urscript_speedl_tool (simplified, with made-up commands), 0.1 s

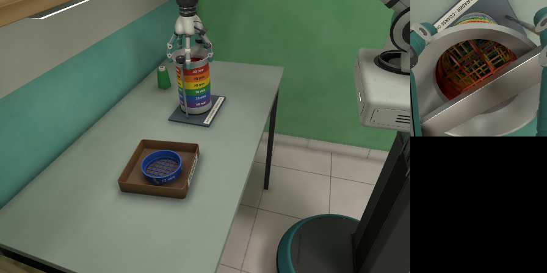R -80 432 1057, -3 100 1, -94 -3 35, 138, tips 0 -78 148, 89 -29 145, 46 62 148, -45 62 147, -89 -29 145. Camera 671, -4 61 79, 100 6 0

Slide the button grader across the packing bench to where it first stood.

speedl(in_tool([-0.001, -0.004, -0.005, 0.00, 0.00, 0.00]), a=5)
rq_move(56)
set_thumb([0.000, 0.000, 0.000])
set_index([0.000, 0.000, 0.000])
set_middle([0.000, 0.000, 0.000])
set_ring([0.000, 0.000, 0.000])
set_little([0.000, 0.000, 0.000])
